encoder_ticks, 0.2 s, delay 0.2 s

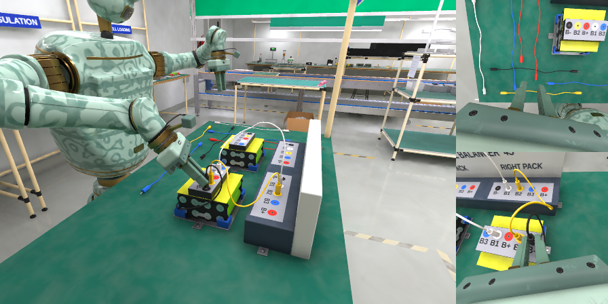R joints 110 62 -114 126 63 -58 77, 529 -225 125, 61 22 -76, 35 -94 1, 13. L joints 99 82 -63 132 148 -129 86, 369 344 250, 13 -3 -99, -20 -98 0, 23. Torso joints 267. Base. Camera 752 -695 431, -29 86 -41, 95 32 1
3303,2759,747,3486,2769,1391,2920,13,3169,2982,1333,3549,3733,584,3026,23,267,0,0,2048

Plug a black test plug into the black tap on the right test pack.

3272,2752,744,3473,2731,1405,2931,0,3170,2978,1333,3547,3734,582,3028,23,267,0,0,2048
